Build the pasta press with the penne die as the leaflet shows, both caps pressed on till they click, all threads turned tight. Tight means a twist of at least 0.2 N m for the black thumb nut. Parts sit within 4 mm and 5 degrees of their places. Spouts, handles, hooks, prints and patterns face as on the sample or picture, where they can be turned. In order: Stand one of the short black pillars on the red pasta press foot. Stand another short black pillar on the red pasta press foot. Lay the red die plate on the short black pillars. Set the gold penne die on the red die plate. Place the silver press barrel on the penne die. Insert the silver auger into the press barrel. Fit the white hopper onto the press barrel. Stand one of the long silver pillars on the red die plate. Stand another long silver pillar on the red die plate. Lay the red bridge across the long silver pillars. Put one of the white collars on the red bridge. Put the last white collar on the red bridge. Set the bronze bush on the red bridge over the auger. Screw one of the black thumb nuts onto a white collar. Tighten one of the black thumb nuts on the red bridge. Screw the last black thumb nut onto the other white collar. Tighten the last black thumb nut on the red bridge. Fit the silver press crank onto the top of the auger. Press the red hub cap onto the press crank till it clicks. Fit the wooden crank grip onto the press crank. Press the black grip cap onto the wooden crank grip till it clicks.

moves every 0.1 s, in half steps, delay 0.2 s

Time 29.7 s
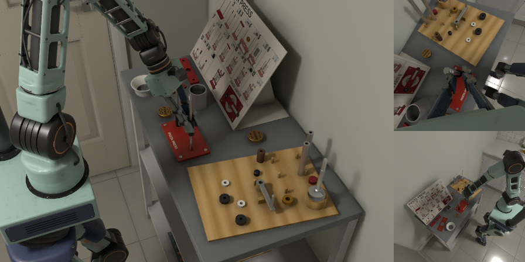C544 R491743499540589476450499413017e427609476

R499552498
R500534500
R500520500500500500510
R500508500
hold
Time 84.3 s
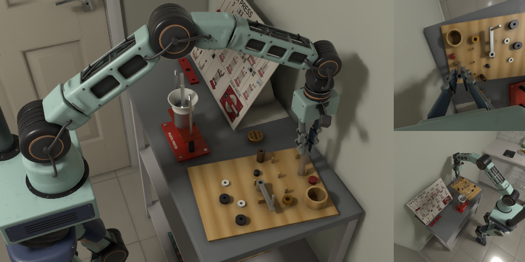C544 R567739475500600500406500466015e484643467

R477414515500498500500
R452420529500494500500
R430434539498490501500
R418448547498490501500
R415454549499490503500
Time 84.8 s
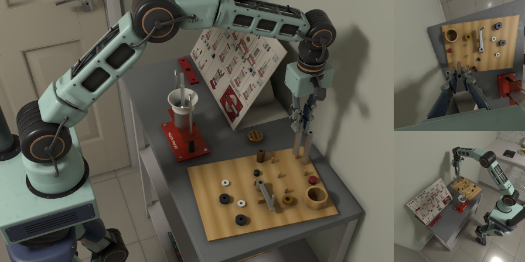C544 R560720479501600500407501463015e476633467

R415454549499490503500
R416454551499490503500
R414452552499490503500
R415454549499490503500
R415454549501490502500
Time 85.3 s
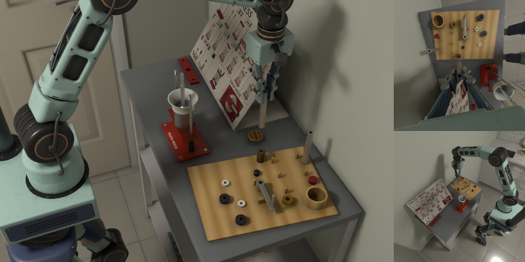C544 R537707493500600499411500454015e457618469

R415454549501490502500
R415452549499490503500
R416452551499490503500
R416454551499490503500
R416456548501492502500
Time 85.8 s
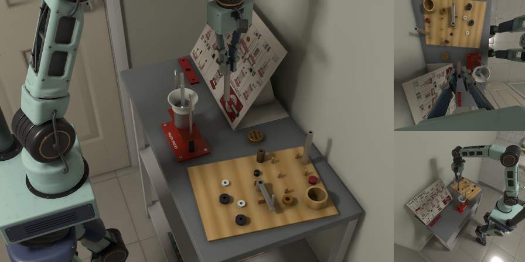C544 R514694507500600499416499446015e440609466

R418454549501492502500
R416454551498490501500
R423460546498490501500
R431472541501490502500
R451492527
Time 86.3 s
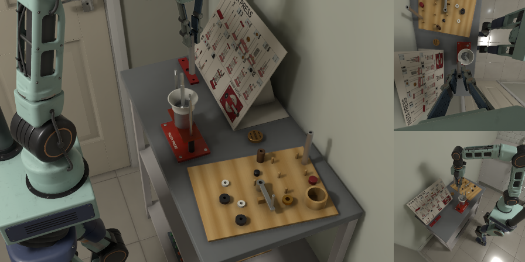C544 R491682520500600498421499438015e428605462

R470512517
R489516509
R498512504
hold
hold
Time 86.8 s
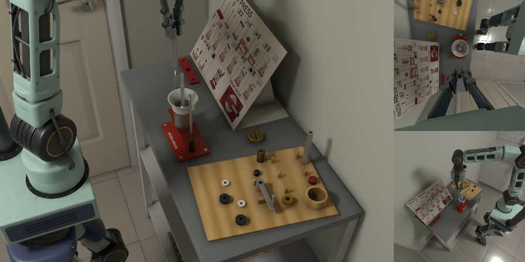C544 R482682526499600499423499436015e424604461

hold
R500502500
R500506500
R501510497
R501512497
R500510500
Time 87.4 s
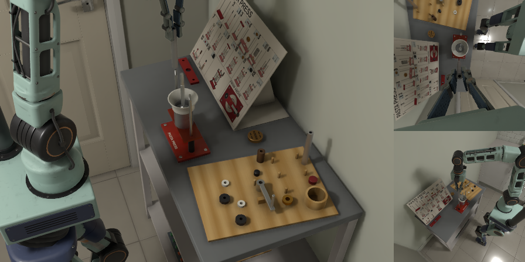C544 R482683526499600499423499436015e425604461

R500510500
R500512500
R500512500
R500510500
R500512500
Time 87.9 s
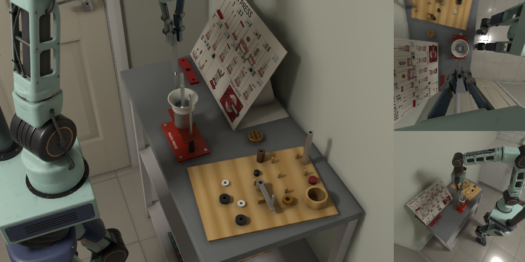C544 R482686526499600499423499436015e425604461

R500512500
R500512500
R500510500
R500510500
R500508500
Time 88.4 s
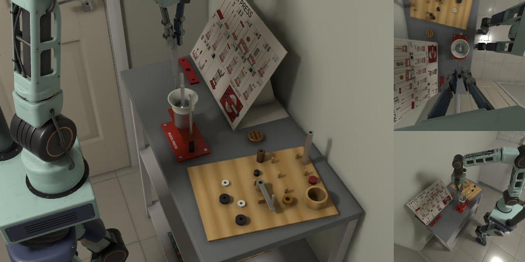C544 R482689526499600499423499436015e425604461

R500504500
hold
hold
R500520500
R500544500
R500566500
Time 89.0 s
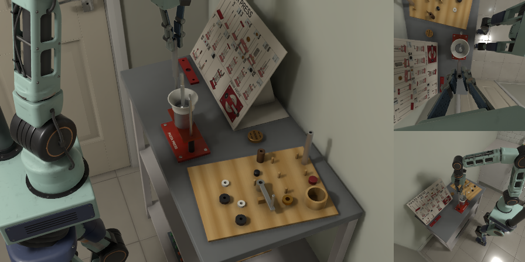C544 R482691526499600499423499436015e425604461

R500580500
R500588500
R500584500
R500574500
R500558500
